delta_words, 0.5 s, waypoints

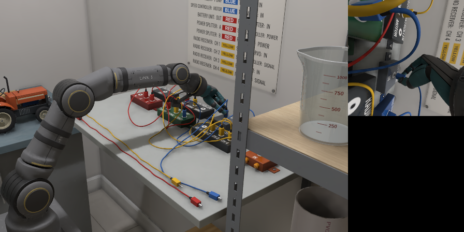R 163 458 1127, 67 70 -26, 39 -2 92, 1, tips 13 30 104, 14 48 105, 6 38 52. Base. Camera 511, 0 39 92, 100 0 0

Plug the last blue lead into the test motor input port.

R down 15 near 3 tipaway 0 close 1t503525489i505474487m500500500 B500500500
